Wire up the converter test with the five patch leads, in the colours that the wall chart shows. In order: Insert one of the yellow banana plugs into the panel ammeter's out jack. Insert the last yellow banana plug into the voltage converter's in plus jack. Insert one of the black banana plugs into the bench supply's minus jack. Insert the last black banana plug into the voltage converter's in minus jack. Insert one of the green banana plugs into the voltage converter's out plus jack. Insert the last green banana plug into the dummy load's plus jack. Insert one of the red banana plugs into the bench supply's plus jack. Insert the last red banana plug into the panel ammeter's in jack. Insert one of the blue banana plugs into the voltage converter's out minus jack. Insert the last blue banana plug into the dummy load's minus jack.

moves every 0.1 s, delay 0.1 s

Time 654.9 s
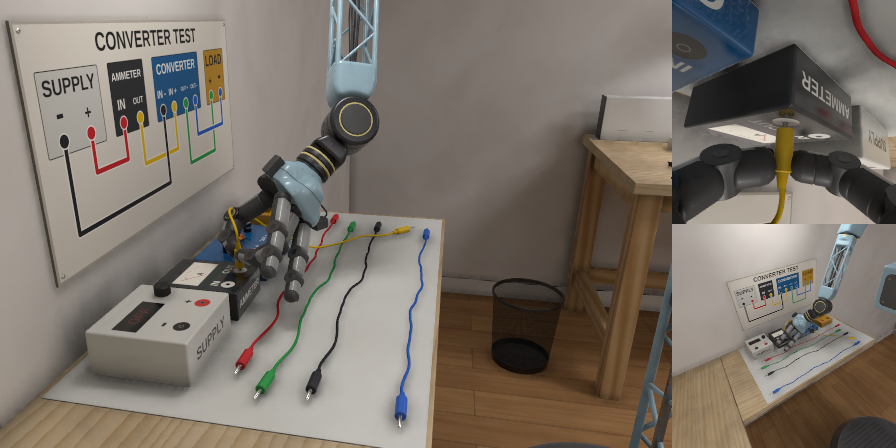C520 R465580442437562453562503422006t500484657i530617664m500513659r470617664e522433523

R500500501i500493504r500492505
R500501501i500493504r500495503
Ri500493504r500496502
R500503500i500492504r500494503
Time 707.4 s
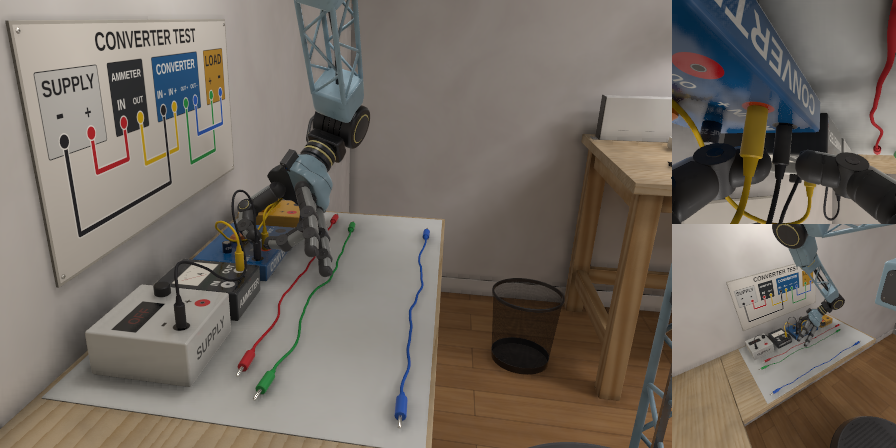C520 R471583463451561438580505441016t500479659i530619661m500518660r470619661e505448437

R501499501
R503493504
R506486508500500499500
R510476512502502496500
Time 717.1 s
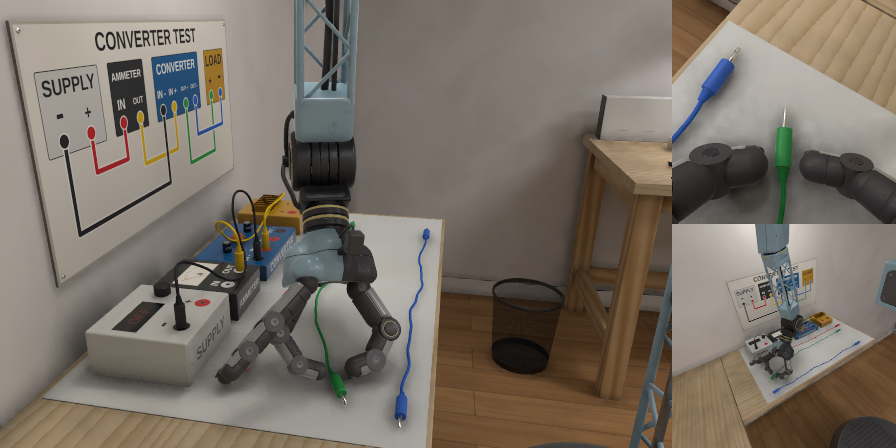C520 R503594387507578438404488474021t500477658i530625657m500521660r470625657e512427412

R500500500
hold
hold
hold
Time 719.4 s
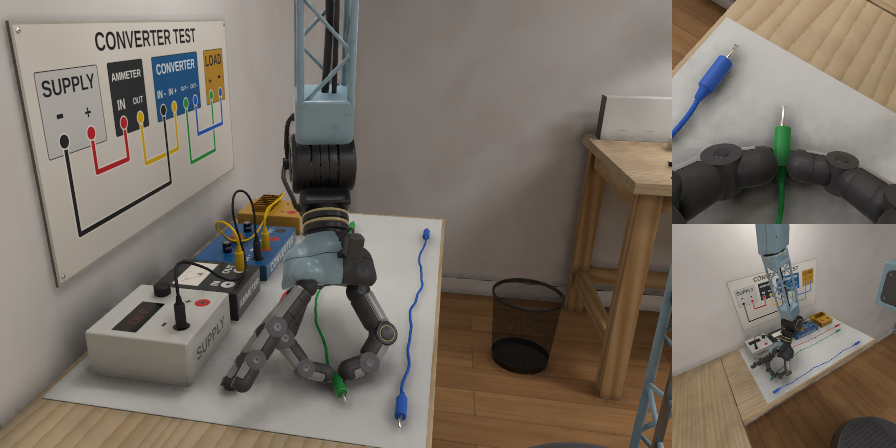C520 R502595387506578438404487474005t500483658i530611668m500512660r470617663e512427413

R501500500t500510494i500495503m500484490r500492506
Ri500496502
Rt500511494i500499500m500482490r500492506
Ri500498501
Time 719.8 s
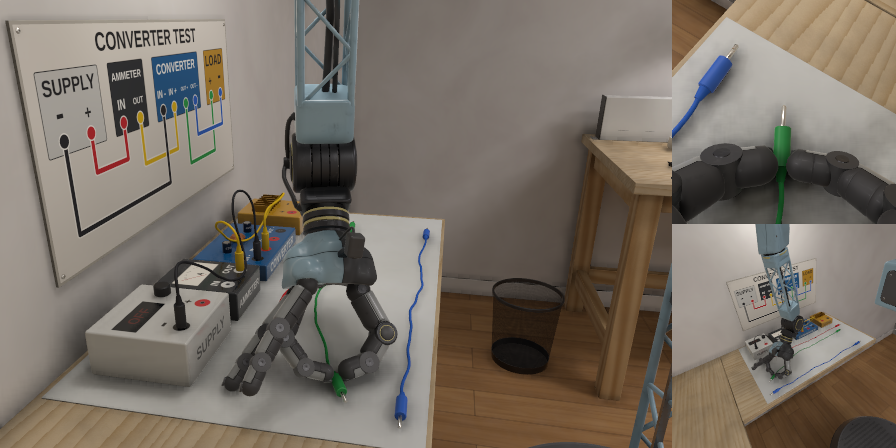C520 R502595387506578438404487474005t500483658i530603673m500512660r470616665e512427413

Ri500496502
R501500500t500513492m500480487
R501496500t500514492m500479486
R501491500499499499500t500515491i500497501m500478485
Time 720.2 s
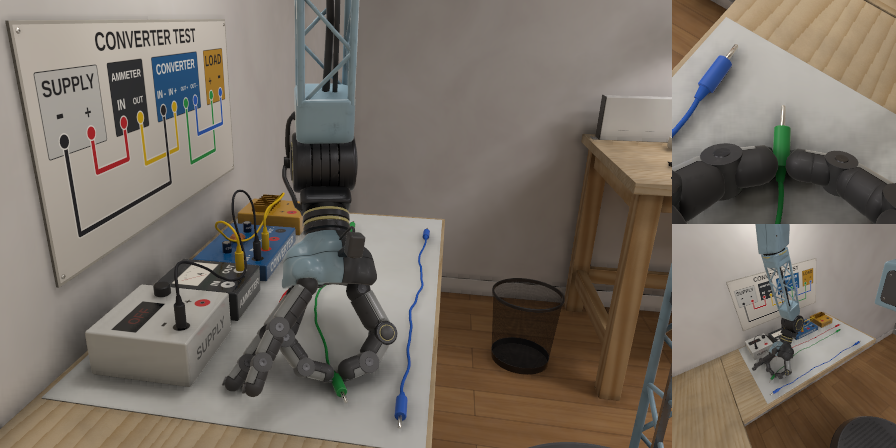C520 R502595387506578438404487474005t500483658i530600674m500512661r470615665e512427413

R501483501498498501500i500497501r500494504
R500477503495497505500t500513492i500497501m500480487
R500470507491494510500t500510494i500495502m500485491r500498501
R500466511487492514500i500496501m500484490r500497502
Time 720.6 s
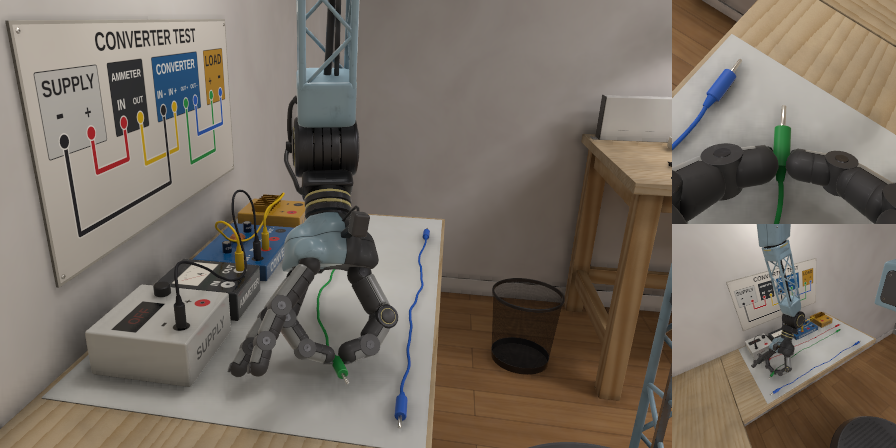C520 R502589387505576436405483473005t500483659i530597675m500512661r470608670e512422414

R499462517484491517500t500512493i500498501m500482489r500496502e492488532
R499462523483490519500t500513492m500480487
R499464530483490521500t500514491i500501500m500478486
R498469535484491523500t500515491m500477485r500497501
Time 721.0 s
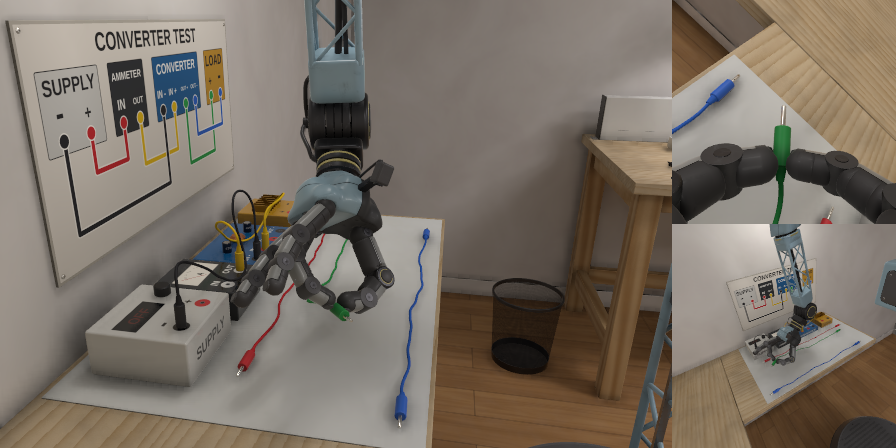C520 R502574393498563423416457467005t500483659i530594677m500512661r470603673e509417426

R497474540486492524500r500496502
R497478543487493524500r500496502
R496482545489494525500r500496502e493515545
R495485546491494527500
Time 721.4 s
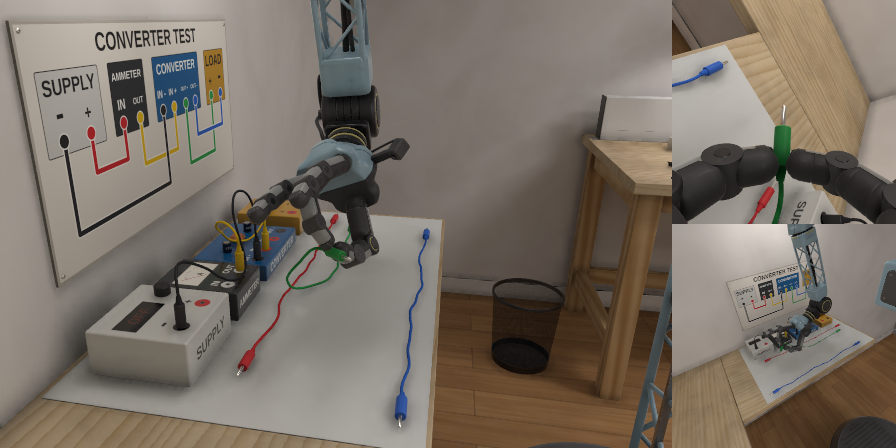C520 R501561410488544411442424470005t500484659i530594677m500512661r470599675e506418444

R493488546494495528500
R493491546497496528500r500498501
R492492547501498528500
R491492547504498528500e501503528
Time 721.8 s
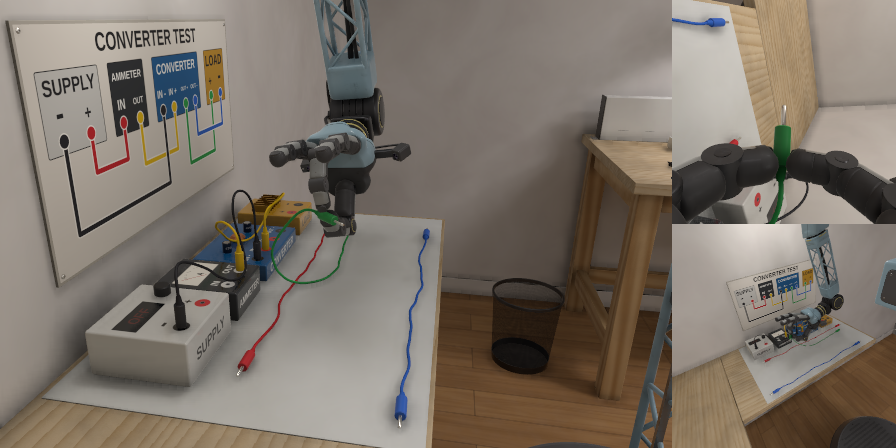C520 R499557425481533408473408473005t500484659i530594677m500512661r470597676e504422460

R489493546508499527500
R488495545511499526500
R487495545513500524500
R486495544515500523500
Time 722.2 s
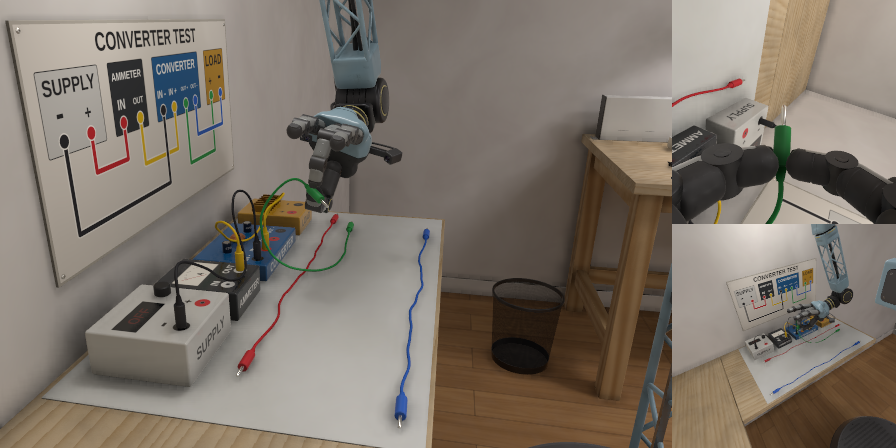C520 R494554444471533410509408463005t500484659i530594677m500512661r470596676e505422470

R484496544518499522500
R483498543520499521500e503488502
R482500543521499520500e502490498
R482502541521499519500e501493497
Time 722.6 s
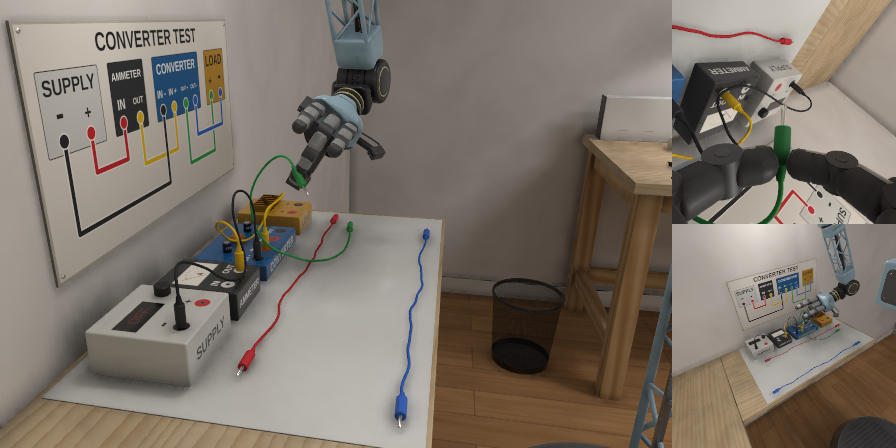C520 R487553464459544420539429441005t500484659i530594677m500512661r470596676e506417474

R480505540522498518500
R480512538523498517500
R482522532524497516500
R485531523523497515500
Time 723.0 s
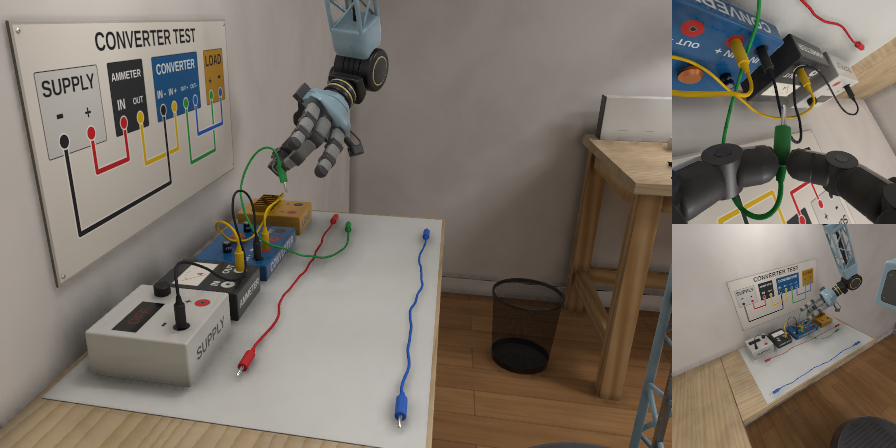C520 R479556481449555434555462426005t500484659i530594677m500512661r470596676e506416473

R491535513521498513500
R496534505518499511500
R499529500513499508500e496524484
R500525498509500504500
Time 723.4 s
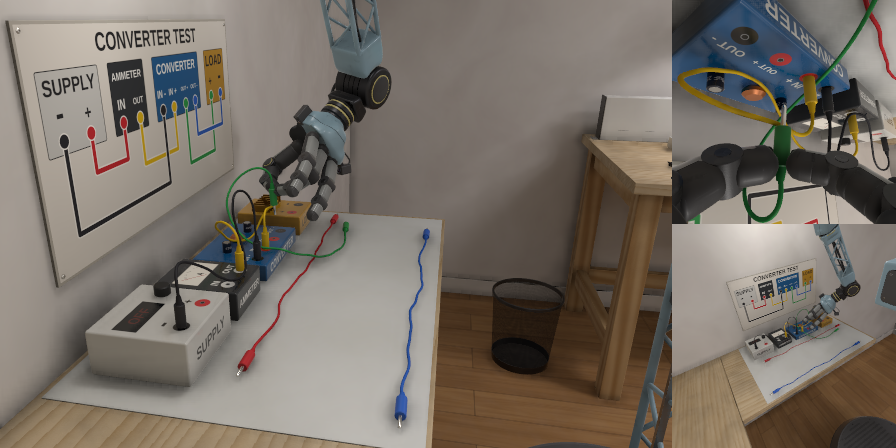C520 R475569486441561447562493422005t500484659i530594677m500512661r470596676e505424469

R500519499504500502500
R500512499t500511493i500499500m500482489r500498500
Rt500508496i500498501m500488493r500498501
R501502499i500499500r500498501
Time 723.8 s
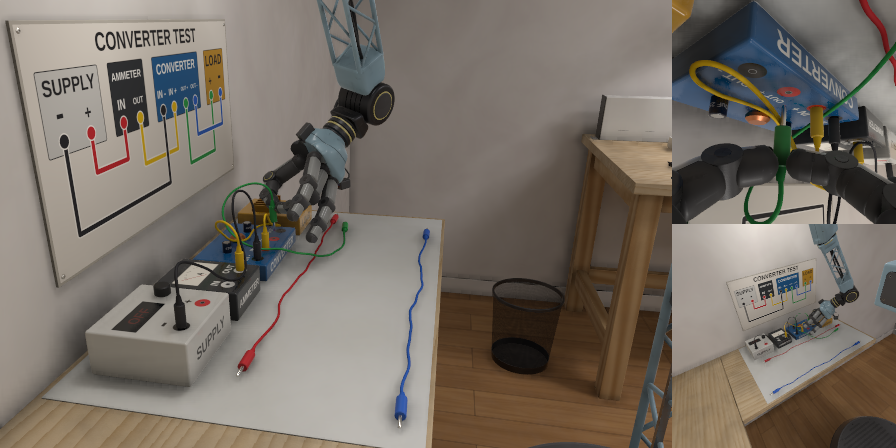C520 R475576486439562450563499422005t500484659i530593677m500512661r470594677e504431466

Rr500499500
Ri500501499
hold
R500501500500500501500
